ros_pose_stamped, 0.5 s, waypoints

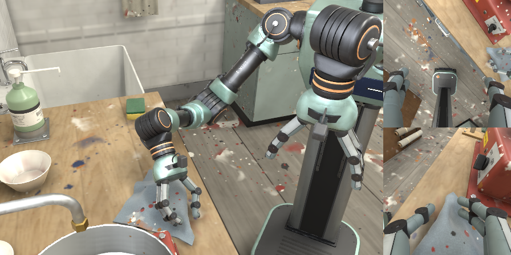R 629 -265 39, 45 62 -65, 88 -43 20, 38, tips 0 -30 146, 12 25 146, -12 26 146. L 625 -13 294, -1 0 -100, 0 -100 0, 126, tips 0 75 145, 12 -74 147, -12 -74 147. Camera 1158 24 716, -73 -37 -57, -46 89 0
right_pose: {position: {x: 0.6289, y: -0.2649, z: 0.0392}, orientation: {x: -0.745, y: -0.517, z: -0.397, w: 0.139}}
right_gripper: {position: 0.0384}
right_thumb: {thumb_x: 0.0000, thumb_y: -0.0297, thumb_z: 0.1462}
right_index: {index_x: 0.0115, index_y: 0.0255, index_z: 0.1463}
right_middle: {middle_x: -0.0115, middle_y: 0.0260, middle_z: 0.1464}
left_pose: {position: {x: 0.6246, y: -0.0135, z: 0.2941}, orientation: {x: -1.000, y: 0.000, z: 0.003, w: 0.002}}
left_gripper: {position: 0.1261}
left_thumb: {thumb_x: 0.0000, thumb_y: 0.0752, thumb_z: 0.1454}
left_index: {index_x: 0.0115, index_y: -0.0741, index_z: 0.1465}
left_middle: {middle_x: -0.0115, middle_y: -0.0741, middle_z: 0.1465}

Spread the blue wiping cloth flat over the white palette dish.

right_pose: {position: {x: 0.5803, y: -0.3364, z: 0.0775}, orientation: {x: -0.746, y: -0.516, z: -0.397, w: 0.143}}
right_gripper: {position: 0.0354}
right_thumb: {thumb_x: 0.0000, thumb_y: -0.0273, thumb_z: 0.1451}
right_index: {index_x: 0.0115, index_y: 0.0256, index_z: 0.1462}
right_middle: {middle_x: -0.0115, middle_y: 0.0261, middle_z: 0.1464}
left_pose: {position: {x: 0.6242, y: -0.0139, z: 0.2944}, orientation: {x: -1.000, y: 0.000, z: 0.003, w: 0.002}}
